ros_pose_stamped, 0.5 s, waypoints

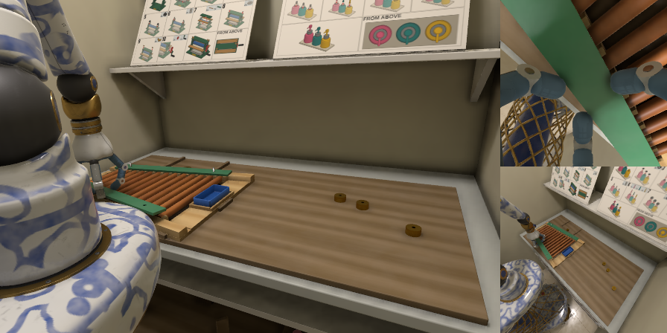R 336 240 858, 0 0 -100, 36 -93 0, 38, tips 0 -25 132, 28 16 133, -21 11 131. Base. Camera -131 -392 1147, 84 43 -32, 44 -90 -5
pose: {position: {x: 0.3359, y: 0.2396, z: 0.8577}, orientation: {x: 0.983, y: 0.184, z: -0.001, w: 0.002}}
gripper: {position: 0.0376}
thumb: {thumb_x: 0.0000, thumb_y: -0.0248, thumb_z: 0.1322}
index: {index_x: 0.0279, index_y: 0.0162, index_z: 0.1332}
middle: {middle_x: -0.0206, middle_y: 0.0110, middle_z: 0.1311}
base: {forward: 0.0000, left: 0.0000, turn_left: 0.000}

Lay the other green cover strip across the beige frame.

pose: {position: {x: 0.3335, y: 0.2404, z: 0.8505}, orientation: {x: 0.982, y: 0.188, z: -0.002, w: 0.006}}
gripper: {position: 0.0229}
thumb: {thumb_x: 0.0000, thumb_y: -0.0233, thumb_z: 0.1317}
index: {index_x: 0.0216, index_y: 0.0114, index_z: 0.1306}
middle: {middle_x: -0.0187, middle_y: 0.0126, middle_z: 0.1305}
base: {forward: -0.0001, left: 0.0000, turn_left: 0.000}
